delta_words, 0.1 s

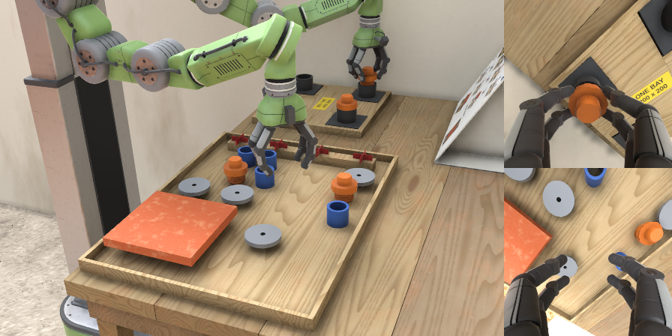R 36 562 1111, 1 100 0, 94 -1 33, 61, tips 19 -38 147, 18 38 147, -18 38 147, -18 -38 147. L 322 625 1801, 0 100 0, -93 0 -37, 39, tips 19 28 146, 18 -28 146, -18 -28 146, -18 28 146. Base. Camera 1515, -2 46 89, 100 5 0

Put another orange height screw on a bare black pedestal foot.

R right 0 open 1i500501500m500500500r500500500 L left 1 down 2 cw 2 close 15t499480493i502529489m502528489r502471489 B500500500
